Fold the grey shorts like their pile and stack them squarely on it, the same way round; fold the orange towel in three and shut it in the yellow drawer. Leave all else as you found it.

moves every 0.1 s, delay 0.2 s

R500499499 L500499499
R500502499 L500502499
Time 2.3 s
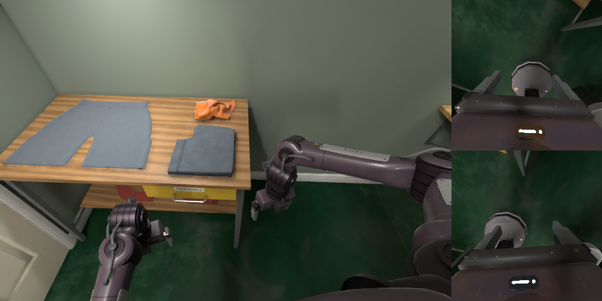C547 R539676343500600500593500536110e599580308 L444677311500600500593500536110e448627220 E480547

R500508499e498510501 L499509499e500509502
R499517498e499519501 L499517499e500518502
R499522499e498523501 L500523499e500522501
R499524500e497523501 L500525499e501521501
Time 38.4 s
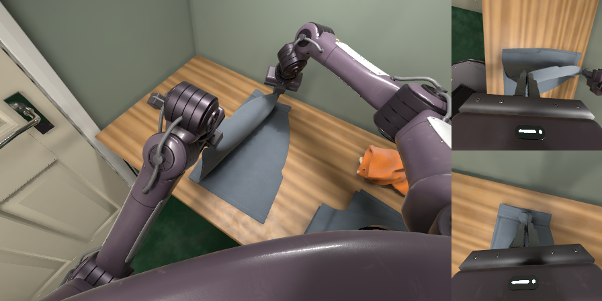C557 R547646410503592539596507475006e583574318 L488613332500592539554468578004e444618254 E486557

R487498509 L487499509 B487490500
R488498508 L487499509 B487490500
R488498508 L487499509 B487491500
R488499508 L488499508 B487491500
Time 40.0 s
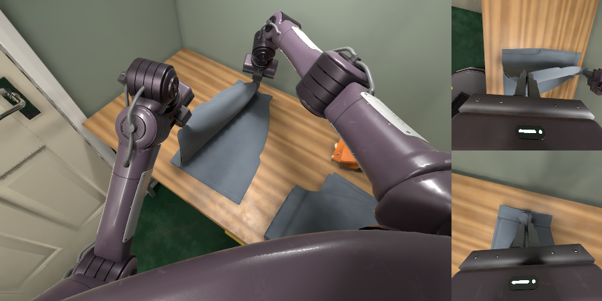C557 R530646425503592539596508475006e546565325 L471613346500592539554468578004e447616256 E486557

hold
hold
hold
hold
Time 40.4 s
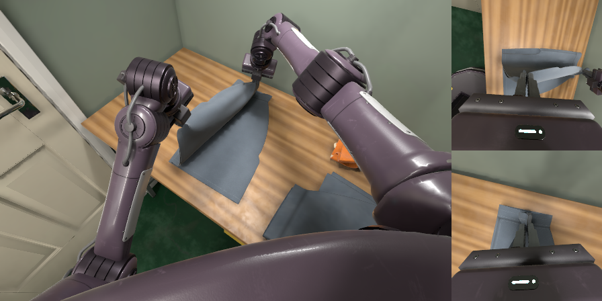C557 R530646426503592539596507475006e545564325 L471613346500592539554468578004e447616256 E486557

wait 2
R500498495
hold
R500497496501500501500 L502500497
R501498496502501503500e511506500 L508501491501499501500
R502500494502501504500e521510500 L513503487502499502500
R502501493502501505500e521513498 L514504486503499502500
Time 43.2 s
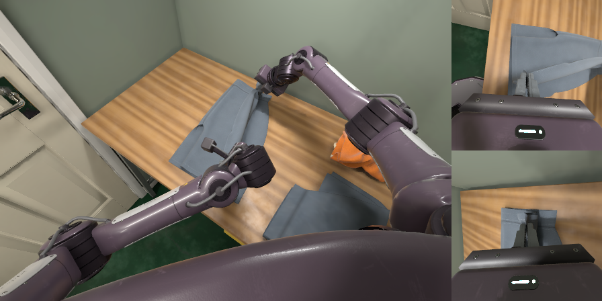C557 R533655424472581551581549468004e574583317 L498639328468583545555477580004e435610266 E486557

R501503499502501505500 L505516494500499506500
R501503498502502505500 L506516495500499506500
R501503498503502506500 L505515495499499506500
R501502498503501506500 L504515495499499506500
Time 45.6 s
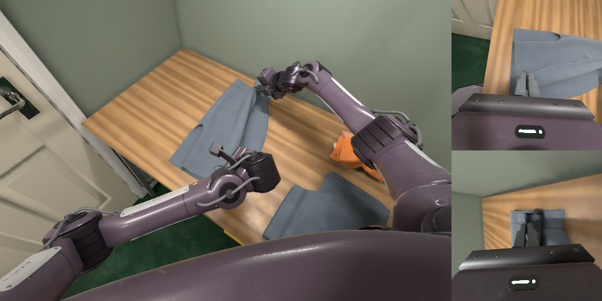C557 R531654426459569561568567470004e578588312 L496643329459579546556482581004e436608269 E486557

R494492501501500498500 L486483508501501496500
R495493501501499498500 L486483508501501496500
R494492501501499498500 L485484508501501496500
R494492501500499498500 L485485509501501496500
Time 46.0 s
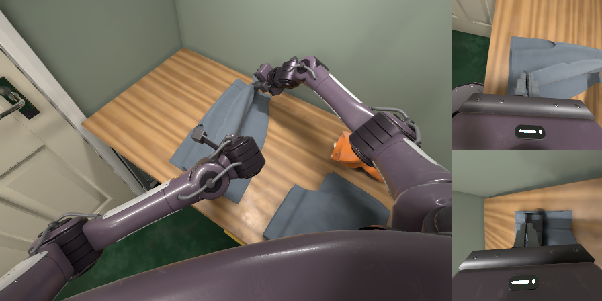C557 R529651428461569561570565471004e577587313 L490636333465581547555477580004e431608267 E486557

R494492502500499498500 L484485509501501496500
R494493502501499498500 L485485509501501495500
R493493501501499498500 L484485510501501496500
R493492501500500498500 L483485510501501496500
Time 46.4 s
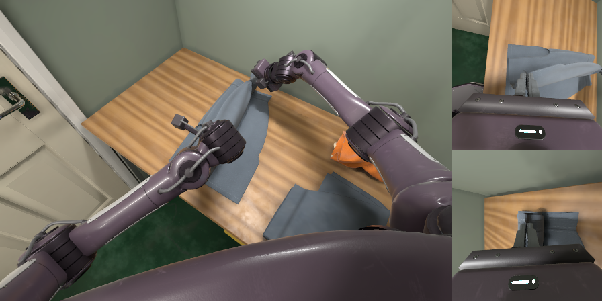C557 R527648429462570561572563472004e575586315 L484630337471583548555474579004e427610263 E486557

R493493501500500498500 L483486510501501496500
R492493501501499498500 L483486511501501496500
R492493501501499498500 L482487511501501496500
R493493501501499497500 L481487511501500496500
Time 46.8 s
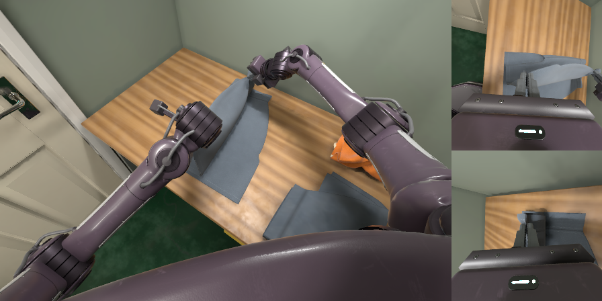C557 R524645430464571561575561474004e573584316 L476623343478584549554469578004e427612259 E486557

R492494501 L481487512501500496500
R492494502500499498500 L482489511501501496500
R496496500 L489493506
R498497498
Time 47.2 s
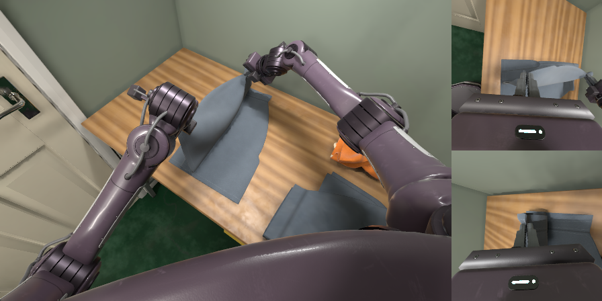C557 R521643432465571561577559475004e570583318 L469618348483585550553465577004e430614256 E486557

hold
hold
L499499498
hold
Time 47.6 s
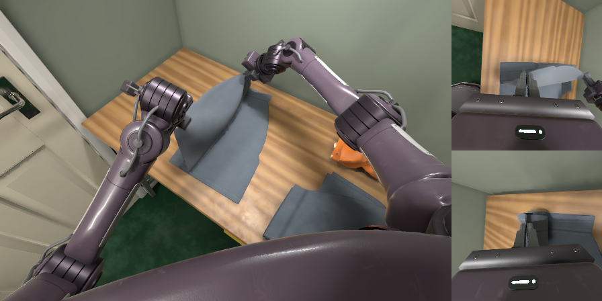C557 R520643432466572561578558475004e569582319 L466617349485585551553464577004e431615256 E486557

hold
R499498497 L498499498
hold
hold
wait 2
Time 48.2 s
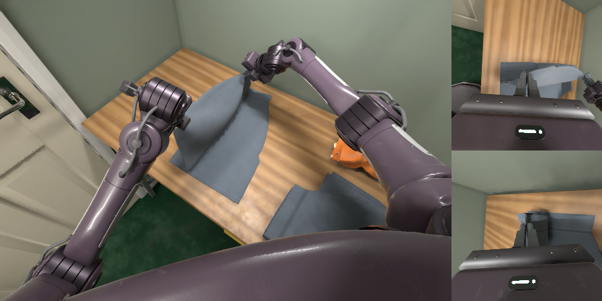C557 R520643432466572561578558475004e569582319 L466617349485585551553464577004e431615256 E486557

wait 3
R498497499501500500500 L498497499
R497495500 L497494500501500500500
R496493500501500499500 L496491502
R496493500502500499500 L495490502502499500500
R496493500 L495489502
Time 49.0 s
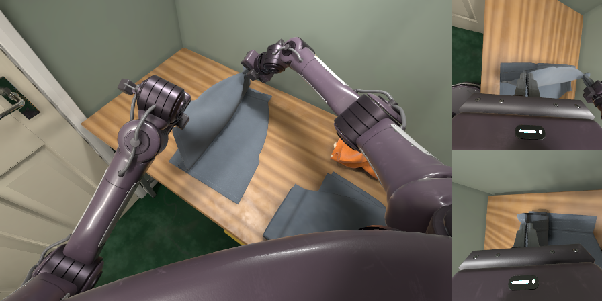C557 R519642433466571561578558476004e569582319 L465615350485585551553463577004e431615256 E486557

R496492500502499500500 L495488503502500500500
R495491501e494492505 L495488503502500500500
R495492501502500499500 L495488503502499500500
R495491502 L494488503
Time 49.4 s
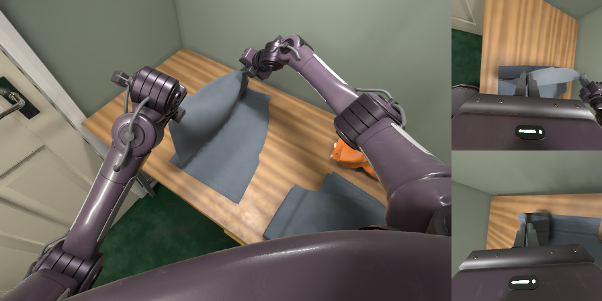C557 R517639434465570563578558478004e569581319 L463610352485583553552461576004e431614258 E486557

R495492501502500499500 L494488503501499501500
R495492501 L495489503502499501500
R496493500501500500500 L495490502
R496493500501500500500 L495491502502500500500
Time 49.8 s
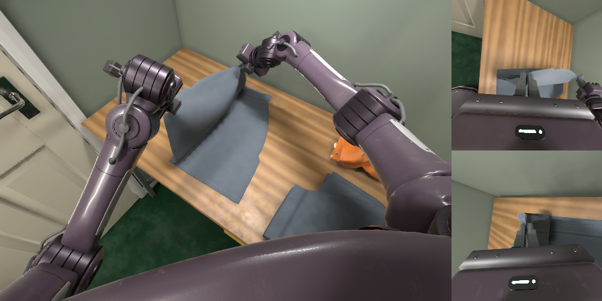C557 R515636435466569564579558479004e568579320 L461605354483582555552460576004e431612260 E486557

R497495499 L497493501
R498496499501500500500 L498495500
hold
hold
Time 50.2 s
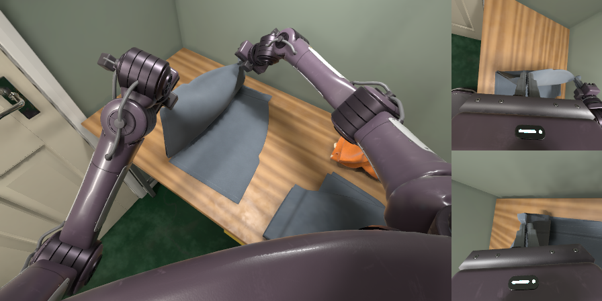C557 R514634436467568565579558480004e567579320 L460603355483581556552459575004e431611262 E486557

R499499497 L499500498
hold
hold
hold
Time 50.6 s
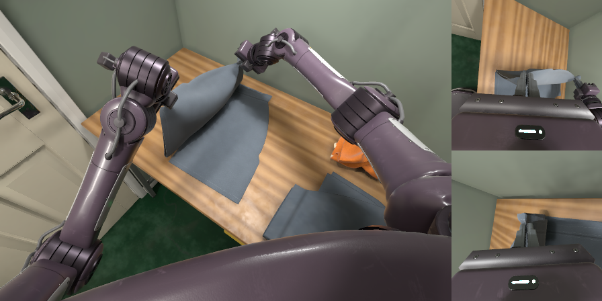C557 R514634436466568565579558480004e567579320 L460602355483581556552459575004e431611262 E486557

hold
hold
hold
hold
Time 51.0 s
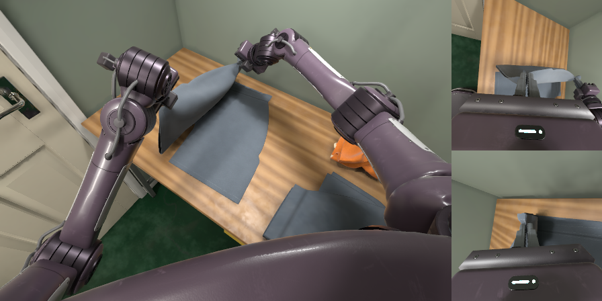C557 R514634436466568565579558480004e567579320 L460602355483581556552459575004e431611262 E486557

hold
hold
hold
hold
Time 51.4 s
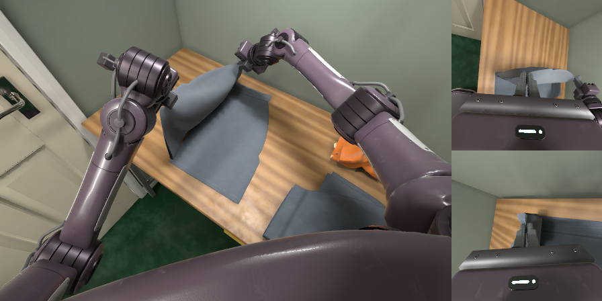C557 R514634436466568565579558480004e567579320 L460602355483581556552459575004e431611262 E486557

hold
hold
hold
hold
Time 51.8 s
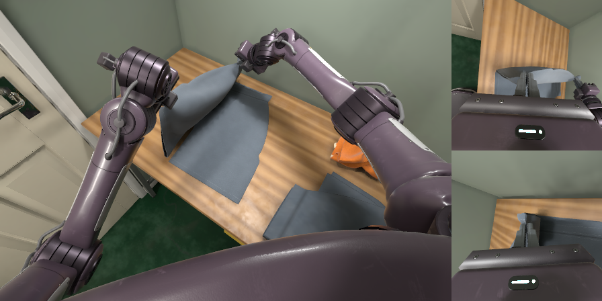C557 R514634436466568565579558480004e567579320 L460602355483581556552459575004e431611262 E486557

hold
hold
hold
hold
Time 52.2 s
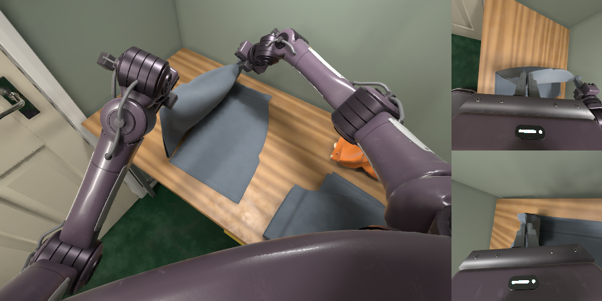C557 R514634436466568565579558480004e567579320 L460602355483581556552459575004e431611262 E486557

hold
hold
hold
hold
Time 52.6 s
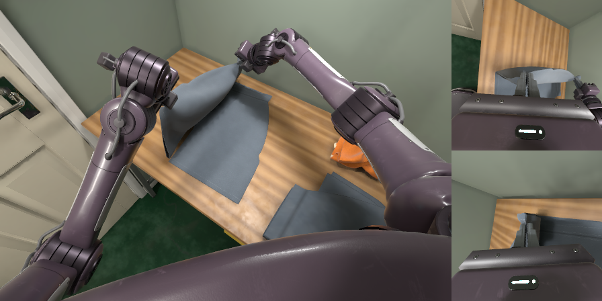C557 R514634436466568565579558480004e567579320 L460602355483581556552459575004e431611262 E486557

hold
hold
hold
hold
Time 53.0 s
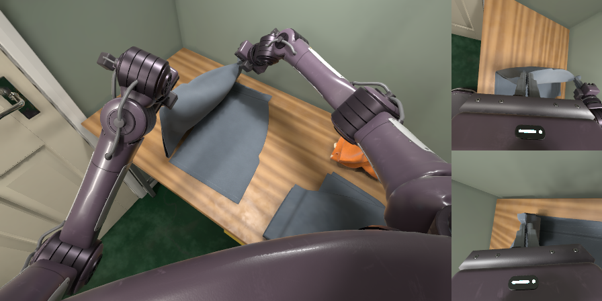C557 R514634436466568565579558480004e567579320 L460602355483581556552459575004e431611262 E486557

hold
hold
hold
hold
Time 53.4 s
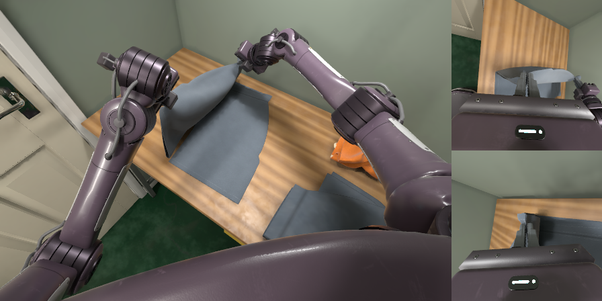C557 R514634436466568565579558480004e567579320 L460602355483581556552459575004e431611262 E486557

hold
hold
hold
R500500497 L499501498
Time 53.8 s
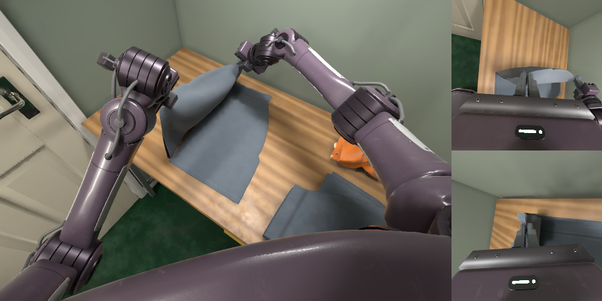C557 R514634436466568565579558480004e567579320 L460602355483581556552459575004e431611262 E486557

R501501497 L499504497
R502502497 L500506496499500500500
R502503496499500501500 L501507496
R502504496 L502508496500500501500
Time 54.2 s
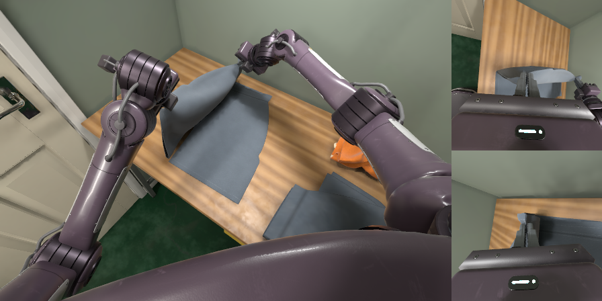C557 R514635436466568565579558480004e567579320 L460604355483581556552459575004e430612261 E486557

R502504496 L502509496500500501500
R503504496500500501500 L503509496
R503504496 L503510495499500500500
R503504496499500501500 L504512494499499502500
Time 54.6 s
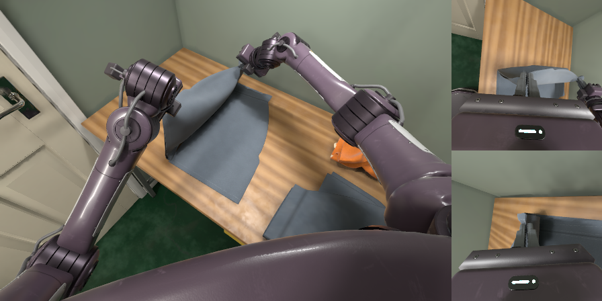C557 R515637435466568565578559479004e567580320 L461607354482581555552460576004e429612260 E486557

R503504496499500502500 L506513494499499503500
R504505496499500503500 L508514492498500503500
R505507495499500503500 L510516490498500503500
R505507495499500502500 L512517489499499503500e498499501
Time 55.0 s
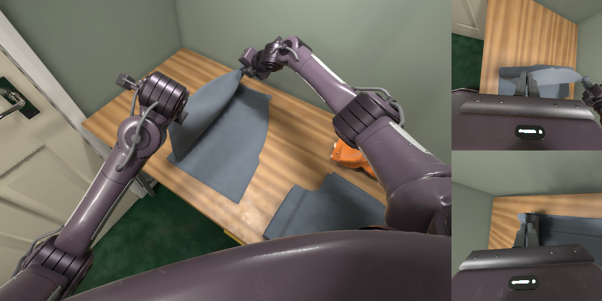C557 R517639435464568564577561478004e568581319 L463613352479582554552463577004e427612259 E486557

R505508495499501502500 L513517488499499503500
R505507495499501503500 L514518488498499503500
R506507495499501503500 L514519488498499503500
R505508495499500502500 L514519488498500504500
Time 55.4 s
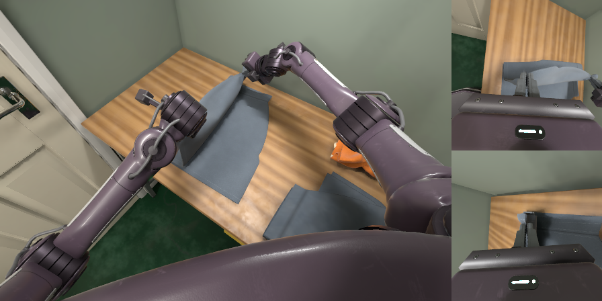C557 R519644433461568562574563476004e568582319 L469622347474582551553468578004e425611259 E486557

R504508494499500502500 L514518488499500504500
R504507494499501503500 L514518489499499504500
R505506495 L513519489499499505500
R505507495500500502500 L513519489499499505500
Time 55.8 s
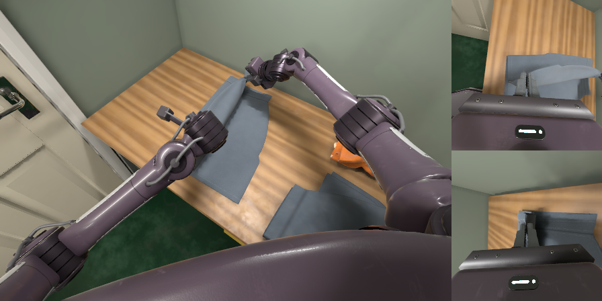C557 R522648432459568561571566475004e569583318 L476631343468581549554474580004e424609262 E486557

R505508495500501502500 L512520489499499505500
R504507495500501503500 L512520489499499505500
R504506495 L512519490500500506500
R504506495500500502500 L511518491499499506500
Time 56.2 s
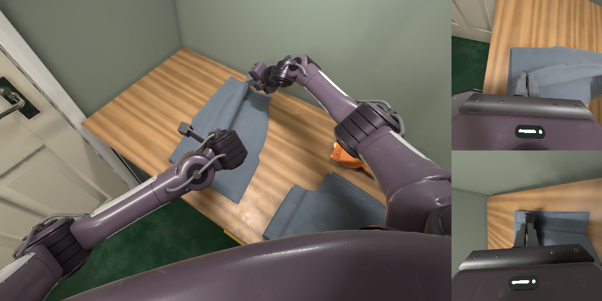C557 R524652431458567561569568474004e570585317 L481639339461579547555479581004e426607266 E486557

R504505495500501502500 L511516491499499505500
R503504495500501502500 L510515491500500504500
R504503495500500502500 L509514492500500504500
R503503496499500502500 L508513493500500504500
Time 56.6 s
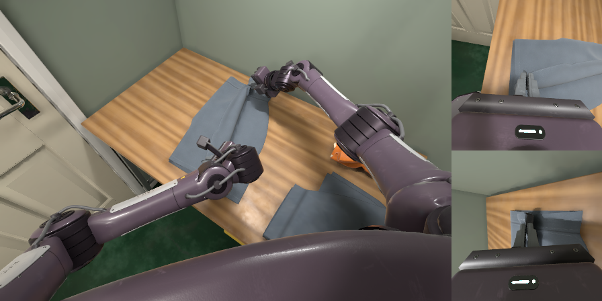C557 R526655430456566561566570473004e570587316 L487648335453575546556485582004e431606269 E486557

R503503496499501502500 L507513493500499504500
R502502496 L507512493500499503500
R503502495500501501500 L507511493499500503500
R503501496500501502500 L506510493499500504500
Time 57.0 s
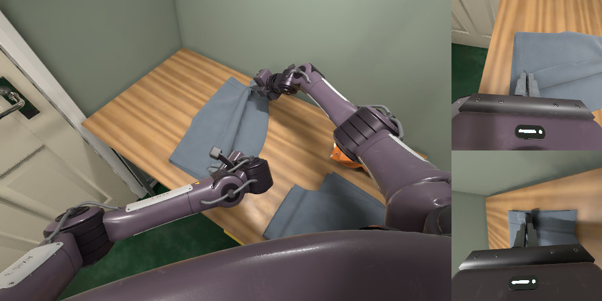C557 R527657429454565561564572472004e570587316 L490653333449573546556488582004e436606271 E486557

R502501496 L505509494500500504500
R500499497500500501500 L502505496
R500498498
hold
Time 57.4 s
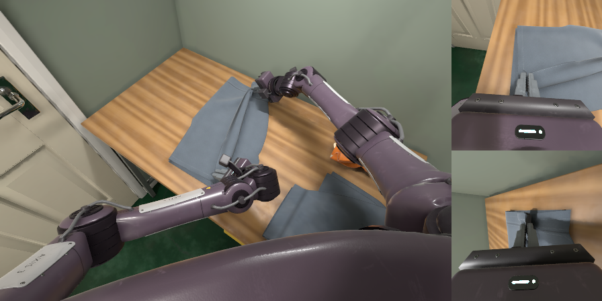C557 R529659428453564561562573471004e570588315 L493659331444569545556492582004e441606272 E486557

hold
R502497496 L500500498
R504497494 L501500497
R504498493 L501499496
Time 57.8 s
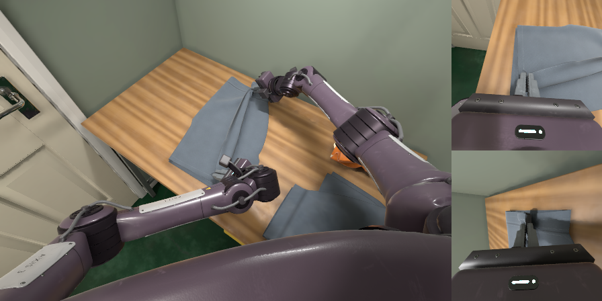C557 R529659429453564561562573471004e570587315 L494659331444570545556492582004e441606272 E486557

R503498494 L501499496
R502498496500501501500 L500499497500499501500
R501498496500501501510 L499500498500499501510
R500498497500500500505 L499500499499500500506
